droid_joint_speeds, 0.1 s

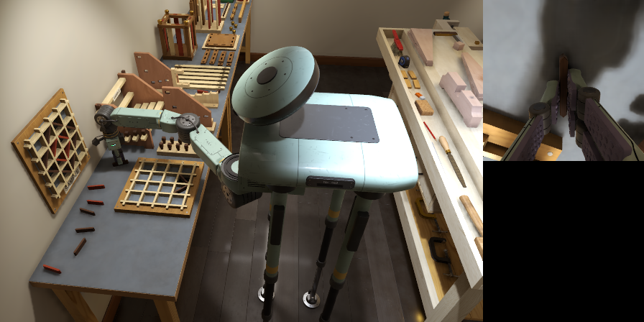R joints 54 96 -94 53 -83 91 -26, 824 -310 30, 0 0 -100, 43 -90 0, 8. Torso joints 614. Base. Camera 129 834 1133, 9 -73 -68, -99 -11 -1

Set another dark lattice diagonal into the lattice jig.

[0.00, 0.06, 0.02, 0.00, 0.03, 0.06, 0.00, 1.00, 0.001, 0.000, 0.000, 0.00]
